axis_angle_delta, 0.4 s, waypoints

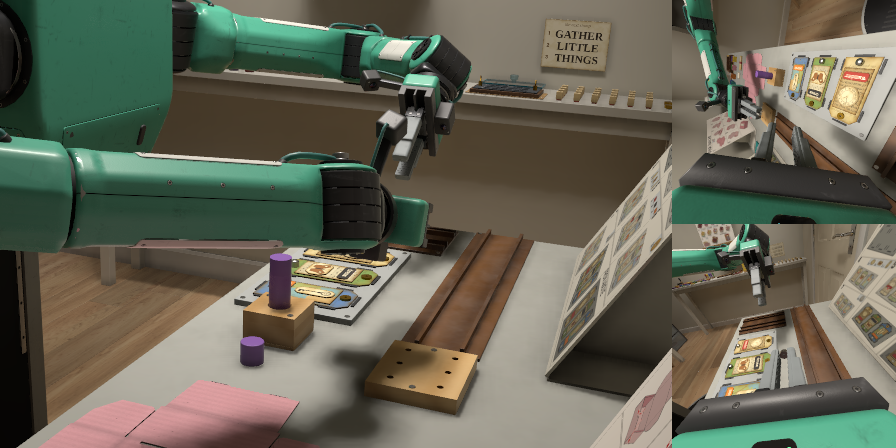R 580 -95 116, 0 95 -32, 100 -1 -2, 11. L 538 87 146, -1 -84 -54, 0 54 -84, 24. Base. Camera 814 -1004 393, -31 91 -29, 94 33 5

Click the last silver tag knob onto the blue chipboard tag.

right position: 0.2 3.4 2.2; rotation: 1.00 -0.02 0.04 16.6; gripper: 0.8
left position: 3.5 -8.0 -0.5; rotation: -1.00 0.00 0.01 23.3
base: 0.0 0.0 0.0
